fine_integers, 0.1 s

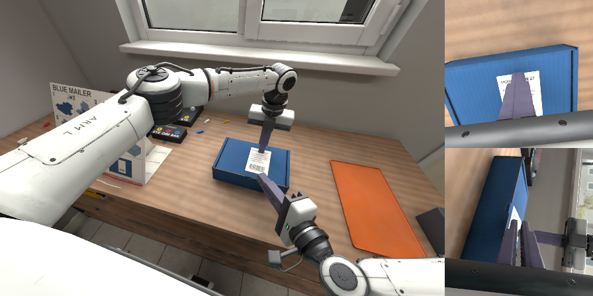R 432 -7 879, 78 57 -23, 23 8 97, 7. L 575 12 865, 0 0 -100, 0 -100 0, 0. Base. Camera 146 26 1278, 67 22 -71, 32 -95 0
43189,-708,87910,10254,18635,15182,681,57450,1228,86507,-31395,-9,-6,0,0,0,0

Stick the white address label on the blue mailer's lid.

41643,-38,87268,9565,19284,14766,841,57466,1273,86161,-31384,-8,44,20,20,4,-1
